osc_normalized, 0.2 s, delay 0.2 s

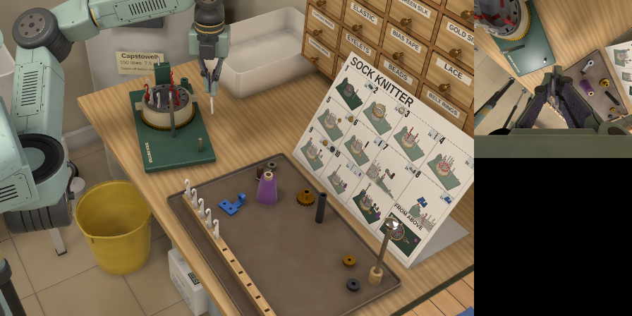R 669 184 222, 0 0 -100, 82 -58 0, 3. Base. Camera 195 -811 1016, 35 64 -68, 88 -47 2

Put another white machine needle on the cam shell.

[-0.116, 0.274, -0.003, -0.001, 0.005, 0.193, 1.00, 0.000, 0.000, 0.000]
